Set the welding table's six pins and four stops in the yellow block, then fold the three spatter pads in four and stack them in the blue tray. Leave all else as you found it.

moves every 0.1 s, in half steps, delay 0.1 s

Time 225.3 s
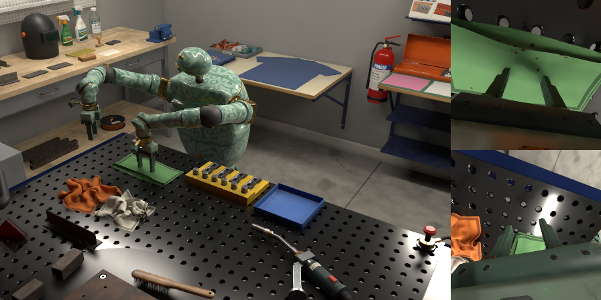C528 R358727708500600500507500600050e358680780 L417757687500600501417500556057e485686672

L500502500
L500504500
L501504502500500500490
L501506502500500500490
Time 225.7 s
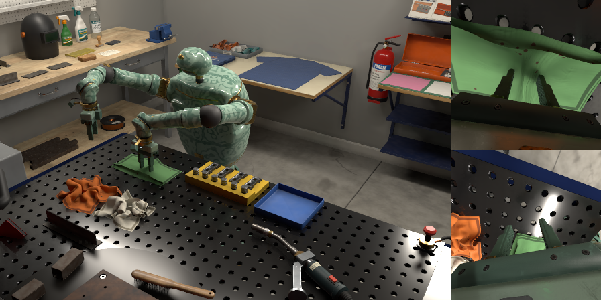C528 R358727708500600500507500600050e358680780 L417757687500600500417500556032e485686672

L501506502502500499494
hold
L501506502500500500500
hold
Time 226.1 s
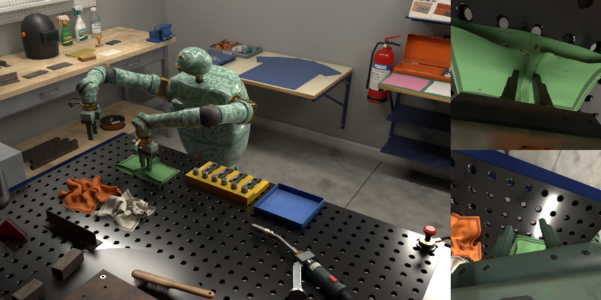C528 R358727708500600500507500600050e358680780 L417757687500600500417500556027e485686672

L500506500500500500490
L500506500500500500490
L503506501500500500495
hold
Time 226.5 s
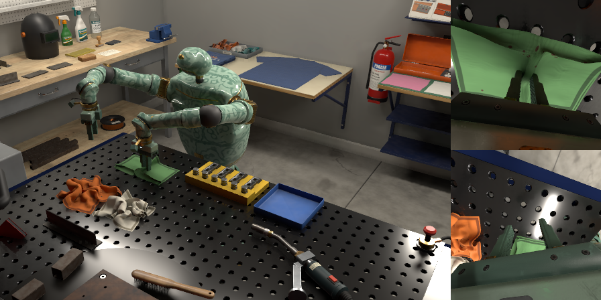C528 R358727708500600500507500600050e358680780 L417757687500600500417500556013e485686672

hold
hold
L500506500500500500493
L500506500500500500493
L502506499500500500495
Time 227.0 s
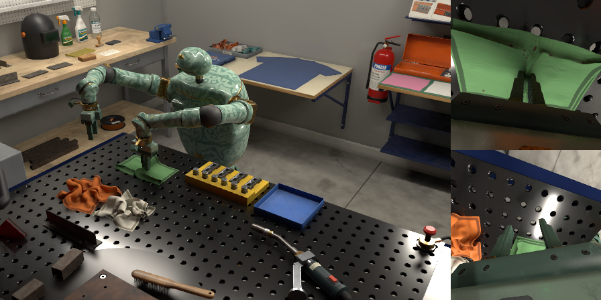C528 R358727708500600500507500600050e358680780 L416757687500600500417500556009e485686672

L502508499500500500495
hold
hold
hold
L503508501501500497490
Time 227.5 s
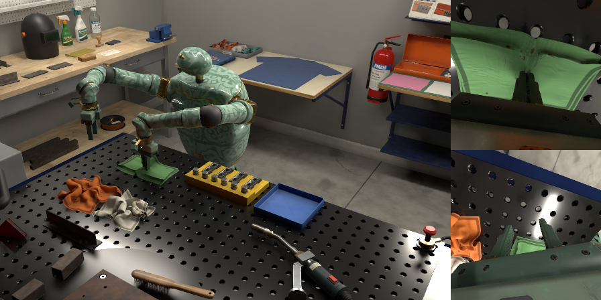C528 R358727708500600500507500600050e358680780 L416757687499600500417500556003e485686672

hold
hold
L502496499500500500500
L502492499
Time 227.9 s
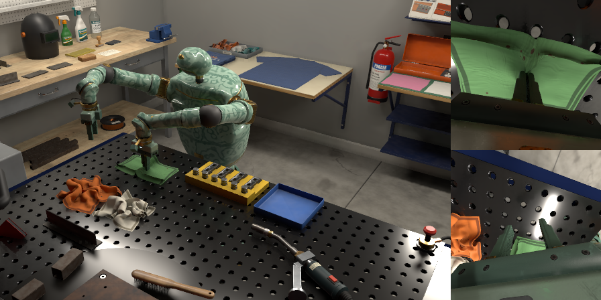C528 R358727708500600500507500600050e358680780 L416757687500600500417500556003e485686672

L503480501
L501470502
L501462502
L500458500
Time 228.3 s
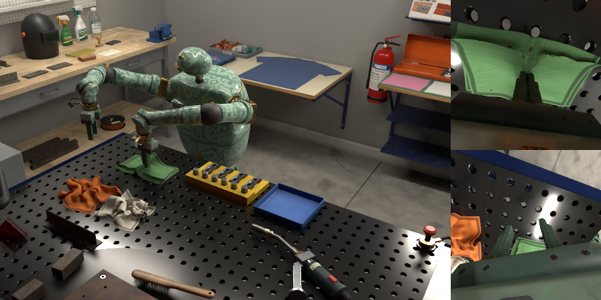C528 R358727708500600500507500600050e358680780 L417752687500600500417500556003e486683672

L503456501
L503456501
L502458499
L502458499
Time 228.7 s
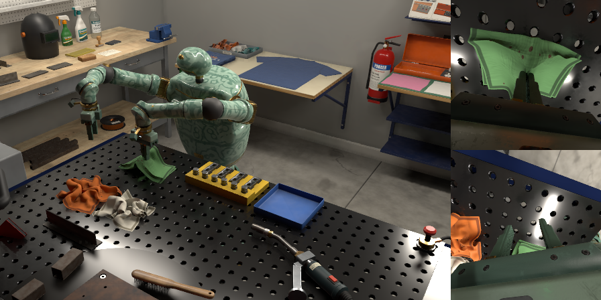C528 R358727708500600500507500600050e358680780 L417743687500600500417500556003e487679673

L504458500
L504458500
L505458497
L507456496
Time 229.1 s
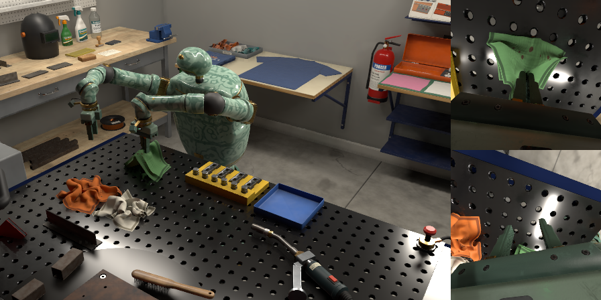C528 R358727708500600500507500600050e358680780 L417734686500600500417500556003e488674675

L508458498
L508458498
L507462496
L505466497
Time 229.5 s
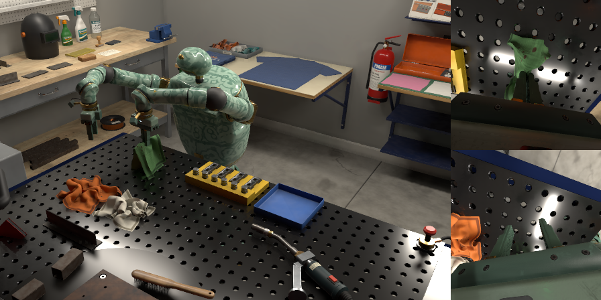C528 R358727708500600500507500600050e358680780 L419725685500600500417500556003e490670677

L504474500
L504480500
L503488501
hold
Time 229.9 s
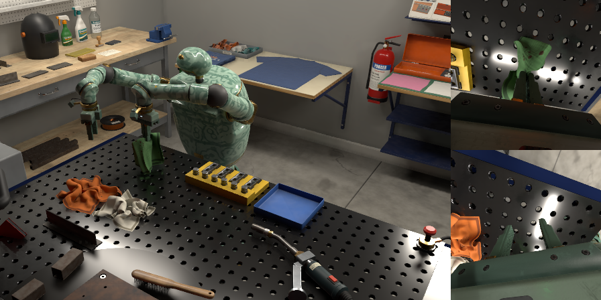C528 R358727708500600500507500600050e358680780 L420720685500600500417500556003e491667678

hold
hold
hold
L501500502500502500500
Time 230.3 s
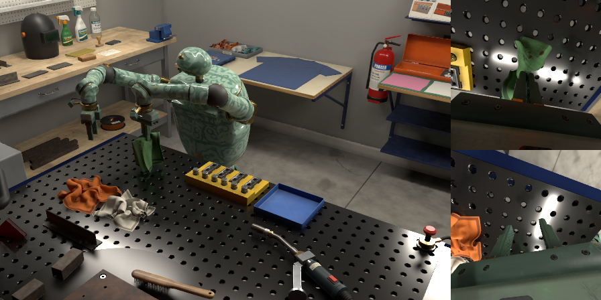C528 R358727708500600500507500600050e358680780 L420720685500600500417500556003e491667678

hold
hold
hold
hold
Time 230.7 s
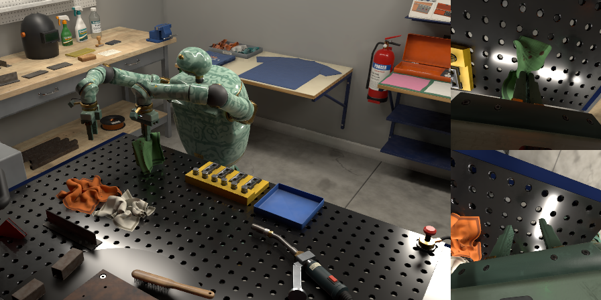C528 R358727708500600500507500600050e358680780 L420720685500600500417500556003e491667678

L502498499
hold
hold
hold
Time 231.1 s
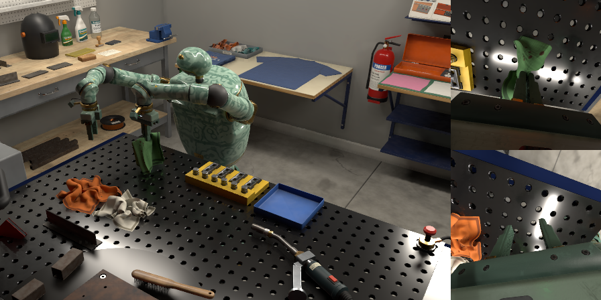C528 R358727708500600500507500600050e358680780 L420720685500600500417500556003e491667678

hold
hold
hold
hold
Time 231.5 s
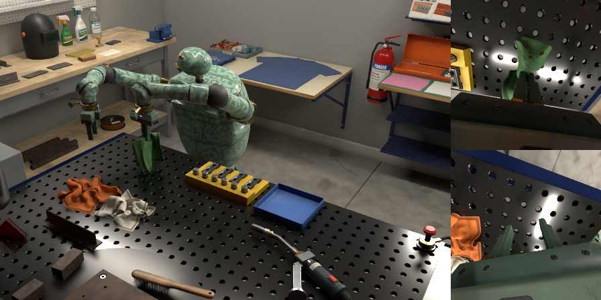C528 R358727708500600500507500600050e358680780 L420720685500600500417500556003e491667678

hold
hold
hold
hold
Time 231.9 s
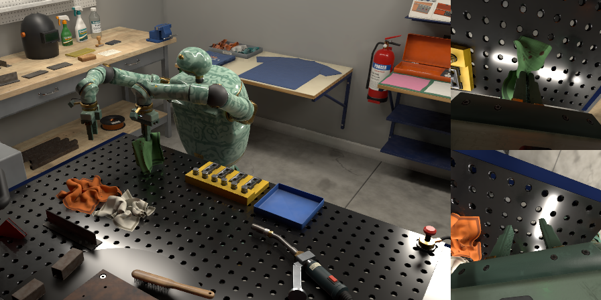C528 R358727708500600500507500600050e358680780 L420720685500600500417500556003e491667678

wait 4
L511496498498500501500
L524492493497500502500
L537486485497500502500
L549482480495500503500
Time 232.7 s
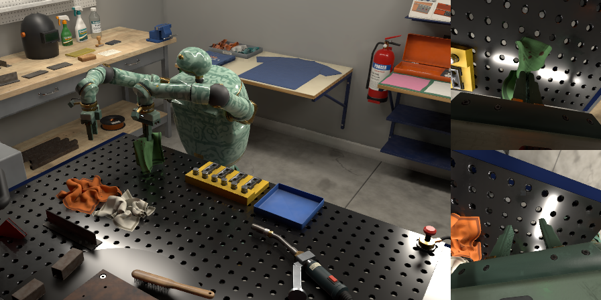C528 R358727708500600500507500600050e358680780 L422720684499600499417500556003e494666677

L557480478495500503500
L562478475493500504500
L564478474493500504500
L564478474493500504500
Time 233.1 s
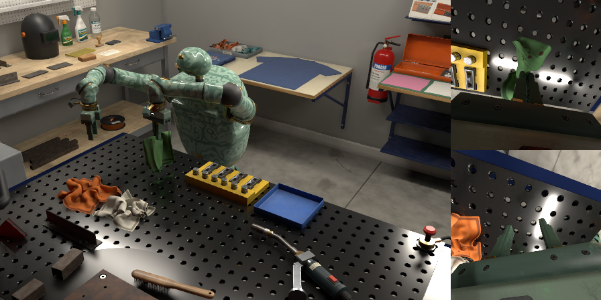C528 R358727708500600500507500600050e358680780 L433716679496600495417500556003e507664674

L564478474493500504500
L564478474494500501500
L564478474494500501500
L565480473493500504500
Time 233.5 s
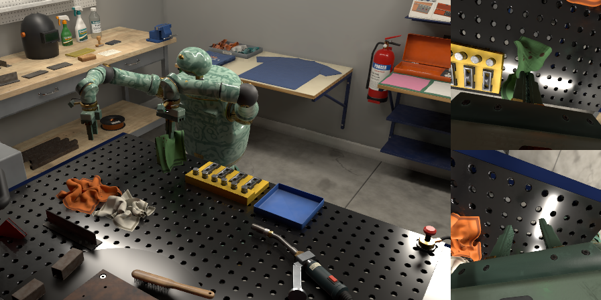C528 R358727708500600500507500600050e358680780 L447711673493599490417500556003e522664672

L566484474494500501500
L566488474495498499500
L567492472495498496500
L569494471496498493500
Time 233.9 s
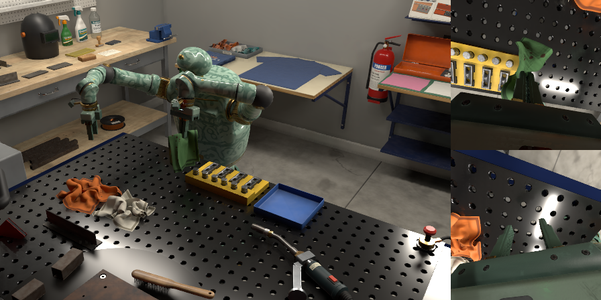C528 R358727708500600500507500600050e358680780 L460708667491598485417501556003e537666673

L570496472496498493500
L570498472495498491500e547528500
L570498472495498491500e544530499
L569500471496498493500
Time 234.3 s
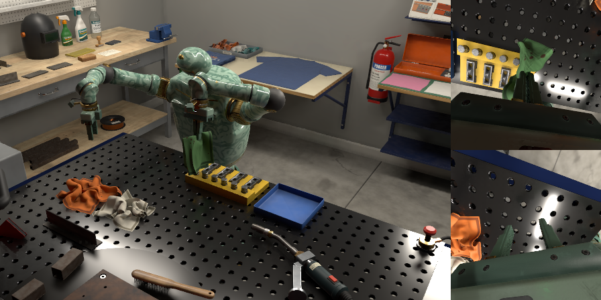C528 R358727708500600500507500600050e358680780 L475707661495598482417506555003e548670673

L567498472496498493500
L568498473495500491500
L567498472495500491500
L569498471495498491500
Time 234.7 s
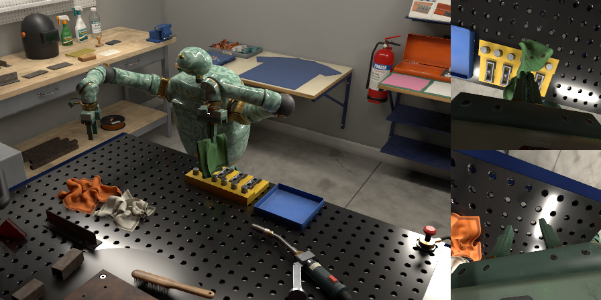C528 R358727708500600500507500600050e358680780 L490707655500598479417511554003e558675675

L570498472496498493500
L570498472496498493500
L569498471495498491500
L569498471495498491500
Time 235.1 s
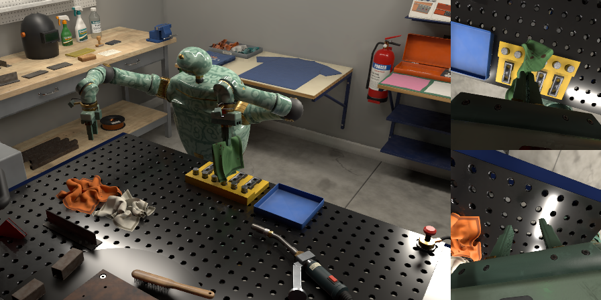C528 R358727708500600500507500600050e358680780 L504707649504597476417517553003e567681678

L569498471495498491500
L569502471496498493500
L566508470496498493500
L563516469499498494500
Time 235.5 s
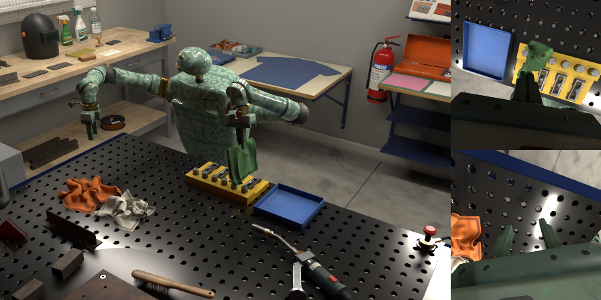C528 R358727708500600500507500600050e358680780 L519708643509596473417522552003e574688681

L558526468505500497500
L553534468511500498500
L550540470511500498500
L544544472510500501500
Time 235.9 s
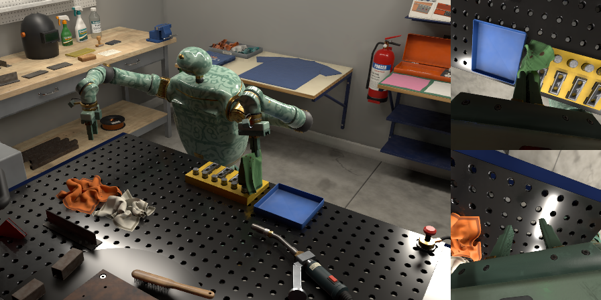C528 R358727708500600500507500600050e358680780 L531713636511597477418522552003e578696683

L540542474510502501500
L537536476509502499500
L529528483507500500500
L519520489504500500500
